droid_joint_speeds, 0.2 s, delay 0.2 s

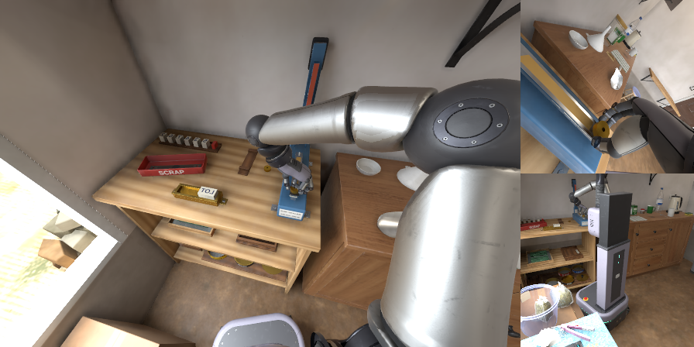R joints 145 15 35 100 -50 -96 158, 432 -147 898, 0 0 -100, -39 -92 1, 22, tips 11 22 104, 21 55 105, 5 57 105, -9 36 47. Torso joints 608. Base. Head -7 46. Camera 131 -10 1282, 69 -8 -72, -12 -99 0

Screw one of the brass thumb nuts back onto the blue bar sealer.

[0.31, 0.24, 0.19, 0.73, -0.89, 0.50, -1.00, 0.61, -0.002, -0.012, 0.000, 0.001, 0.008, 0.000, 0.000, 0.009, 0.001, 0.000, 0.000, 0.000, -0.001, 0.000, 0.000, 0.00, 0.00, 0.00]
